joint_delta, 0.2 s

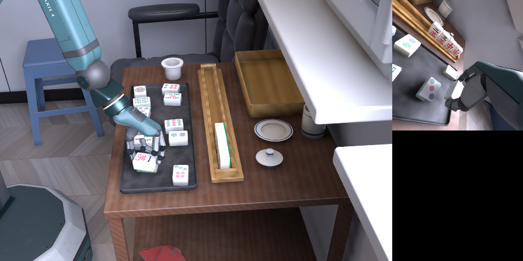R joints 16 67 95 -20 -15, 627 -154 72, -1 -16 -99, 100 -6 0, 30, tips 15 15 124, 16 77 125, 6 44 67. Torso joints 734. Camera 930 -972 779, -17 79 -59, 98 19 -3

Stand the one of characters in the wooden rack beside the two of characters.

R463494483527501485t501517497i501484497m500500497
